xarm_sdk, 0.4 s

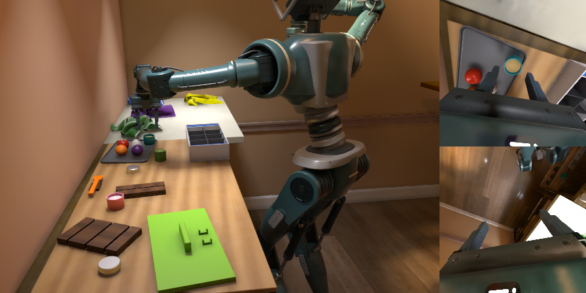R 296 -293 1160, 0 0 -100, 0 100 0, 110. L 541 341 931, 0 0 -100, -55 -83 0, 56. Base. Camera -722 1138 1332, 69 -65 -32, -69 -72 -2
right.set_servo_cartesian([295.7, -293.2, 1160.0, 180.0, 0.0, 180.0])
right.set_gripper_position(850)
left.set_servo_cartesian([540.6, 341.3, 930.5, 179.9, 0.3, -33.4])
left.set_gripper_position(435)
base.move(0.0, 0.0, 0.0)

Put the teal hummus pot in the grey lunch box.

right.set_servo_cartesian([295.8, -293.1, 1160.1, 180.0, 0.0, 180.0])
left.set_servo_cartesian([541.0, 341.1, 897.0, 180.0, -0.2, -32.9])
